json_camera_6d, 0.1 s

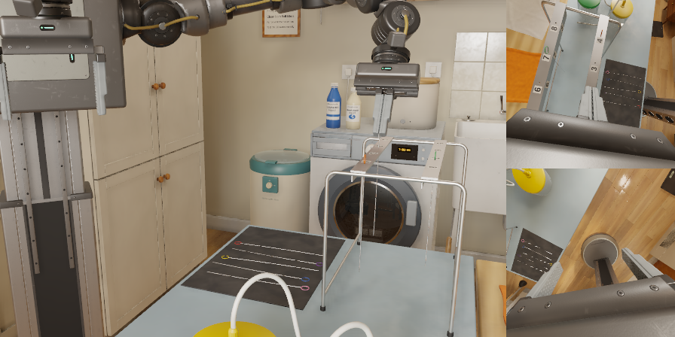R -273 -83 684, 0 97 24, -92 10 -37, 110. L 228 -71 889, -20 95 -24, -92 -9 38, 0. Camera 1263, -1 -97 -24
{"right": {"position": [-0.273, -0.083, 0.684], "rotation": [0.381, 0.224, -0.897, -0.924, 0.097, -0.369], "gripper": 0.110}, "left": {"position": [0.228, -0.071, 0.889], "rotation": [-0.340, -0.291, -0.894, -0.920, -0.094, 0.381], "gripper": 0.000}}

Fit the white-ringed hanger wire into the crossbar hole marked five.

{"right": {"position": [-0.273, -0.083, 0.683], "rotation": [0.381, 0.224, -0.897, -0.924, 0.098, -0.369], "gripper": 0.110}, "left": {"position": [0.227, -0.116, 0.876], "rotation": [-0.341, -0.290, -0.894, -0.920, -0.094, 0.381], "gripper": 0.000}}
